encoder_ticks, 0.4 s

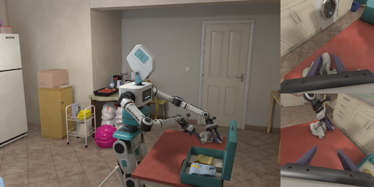R joints 61 28 -74 89 64 -46 1, 579 26 114, 39 59 -71, 83 -55 0, 90. L joints 66 20 -73 28 95 -40 -37, 747 239 19, 53 -31 -79, -50 -87 0, 46. Torso joints 388. Base. Camera 975 -1963 895, -41 89 -21, 91 42 0
2740,2364,1211,3061,2771,1522,2059,90,2794,2280,1213,2361,3132,1594,1629,46,388,0,0,2048

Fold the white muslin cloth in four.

2740,2364,1211,3061,2771,1523,2059,90,2794,2281,1212,2363,3131,1595,1630,37,388,0,0,2048
